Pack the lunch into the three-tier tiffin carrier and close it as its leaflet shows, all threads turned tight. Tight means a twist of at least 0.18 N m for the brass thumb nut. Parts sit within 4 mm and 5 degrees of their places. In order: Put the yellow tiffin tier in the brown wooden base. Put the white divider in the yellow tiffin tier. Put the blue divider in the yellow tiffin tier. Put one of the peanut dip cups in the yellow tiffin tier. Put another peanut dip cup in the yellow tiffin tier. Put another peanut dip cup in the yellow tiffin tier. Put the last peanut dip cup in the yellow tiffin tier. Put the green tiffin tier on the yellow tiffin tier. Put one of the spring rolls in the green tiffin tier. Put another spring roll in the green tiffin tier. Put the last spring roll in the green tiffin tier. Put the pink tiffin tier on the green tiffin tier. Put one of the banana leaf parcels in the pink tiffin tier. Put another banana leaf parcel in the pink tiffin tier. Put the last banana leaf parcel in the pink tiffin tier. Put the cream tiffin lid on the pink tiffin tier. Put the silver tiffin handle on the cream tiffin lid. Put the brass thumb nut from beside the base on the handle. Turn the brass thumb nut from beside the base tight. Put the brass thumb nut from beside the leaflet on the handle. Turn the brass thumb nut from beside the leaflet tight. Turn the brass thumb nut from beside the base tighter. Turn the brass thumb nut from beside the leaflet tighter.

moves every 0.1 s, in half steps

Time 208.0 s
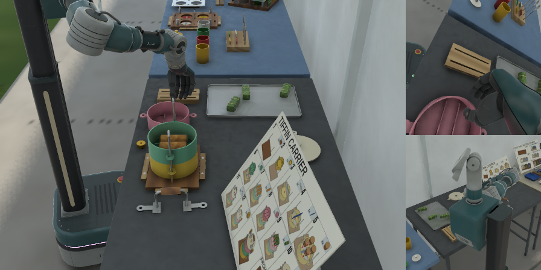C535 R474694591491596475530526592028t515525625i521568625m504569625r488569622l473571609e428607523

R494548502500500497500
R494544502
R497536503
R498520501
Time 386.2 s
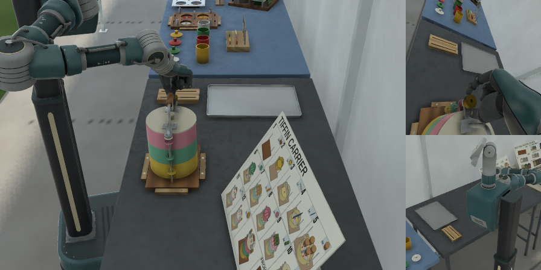C535 R477663539501600501552499585011t502529625i527565625m507545570r490542563l479541557e394608482

Rt509495500i491505500
Rt511496500i489504500
Rt499501500i501500500
Rt502499500i497500500m500499503r500500502l500499501
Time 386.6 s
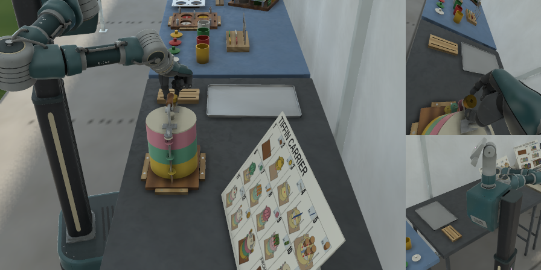C535 R477663539501600501552499585017t510525625i520569625m507545570r490542563l479541557e394608482

Rt504499499i497500500m499499505r500499503l500500502
Rt506499499i494500500r500499503l500500502
Rt504495500i497504500l500500501
Rt501495500i499504500
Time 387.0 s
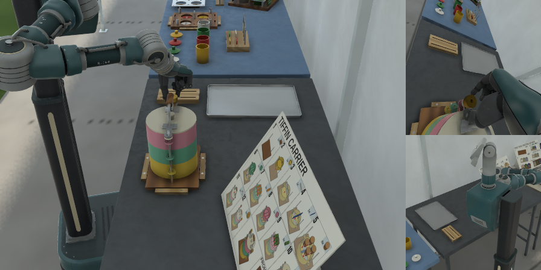C535 R477663539501600501552499585020t515523624i515571625m506544574r490540566l478540559e394608482

hold
Rl501499501
hold
hold
R500490503
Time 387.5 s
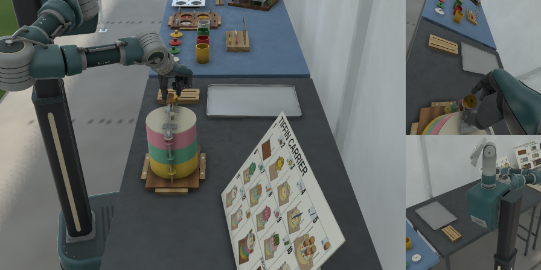C535 R477662539500600501552499585024t515520624i515574625m506544575r490540566l479539560e394608482

R500472503
R516462513500506500500
R540462529500516500500
R563468546500526500500
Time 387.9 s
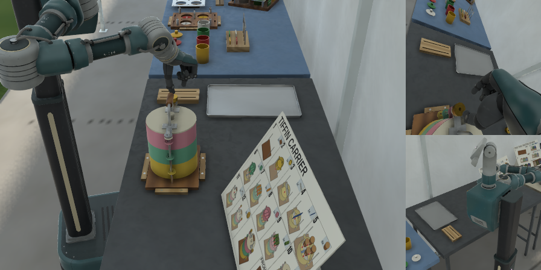C535 R482655543500600501558499581024t515520624i515574625m506544575r490540566l479539560e398606481

R578474555499532498500e593486489
R585476559499536498500e605488494
R587474560500538497500
R584480552500538497500
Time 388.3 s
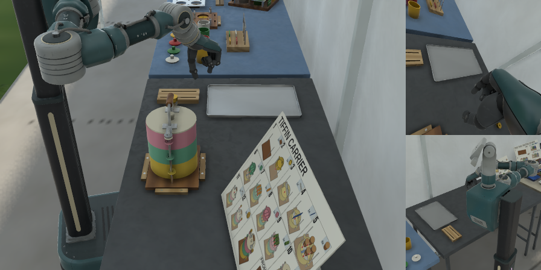C535 R500650555500600501577499563024t515520624i515574625m506544575r490540566l479539560e422603480

R579488540500538497500
R575498523500538497500
R572508507497538497500
R567518493497538497500
